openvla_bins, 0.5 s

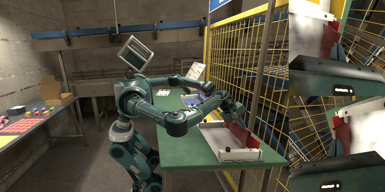R 510 154 768, 65 73 22, -76 62 21, 2. L 518 99 929, 66 72 22, 75 -62 -23, 2. Base. Camera 559, -7 -95 -30

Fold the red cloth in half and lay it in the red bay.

124 146 131 128 132 124 0 121 147 133 128 128 123 0 128 128 128
